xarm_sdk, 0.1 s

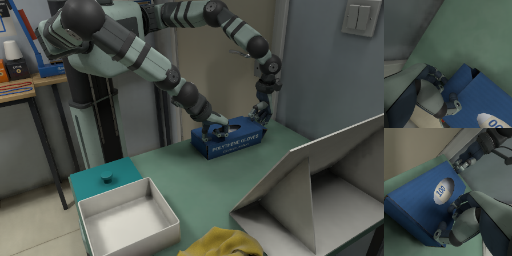R 526 -63 51, 0 1 -100, 52 86 1, 14, tips 14 21 90, 14 58 91, 6 36 62, -8 34 56. L 580 107 43, -36 -63 -69, -34 -60 73, 12, tips 14 -23 91, 14 -59 92, 5 -36 62, -8 -34 56. Base. Camera 895 -732 516, -49 72 -48, 84 55 -4
right.set_servo_cartesian([525.8, -62.7, 51.2, 179.3, -0.2, 148.8])
right.set_gripper_position(148)
right.move_thumb(14.3, 20.7, 90.3)
right.move_index(14.1, 58.3, 91.2)
right.move_middle(5.6, 36.3, 62.2)
right.move_ring(-8.2, 33.9, 55.7)
left.set_servo_cartesian([580.4, 107.1, 43.2, 133.4, 0.0, -29.6])
left.set_gripper_position(129)
left.move_thumb(14.3, -22.6, 90.7)
left.move_index(14.0, -58.5, 91.9)
left.move_middle(5.5, -36.3, 62.2)
left.move_ring(-8.3, -33.5, 55.5)
base.move(0.0, 0.0, 0.0)

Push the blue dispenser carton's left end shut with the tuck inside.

right.set_servo_cartesian([525.0, -63.5, 46.3, 179.9, -0.3, 148.8])
right.set_gripper_position(172)
right.move_thumb(14.3, 20.4, 90.4)
right.move_index(13.1, 62.6, 94.1)
right.move_middle(5.6, 36.3, 62.3)
right.move_ring(-8.2, 33.9, 55.8)
left.set_servo_cartesian([579.6, 105.4, 43.9, 132.3, 0.0, -29.6])
left.set_gripper_position(152)
left.move_thumb(14.2, -21.8, 90.8)
left.move_index(13.5, -60.2, 91.4)
left.move_middle(5.4, -36.5, 61.7)
left.move_ring(-8.3, -33.4, 55.7)
base.move(0.0, 0.1, 0.0)
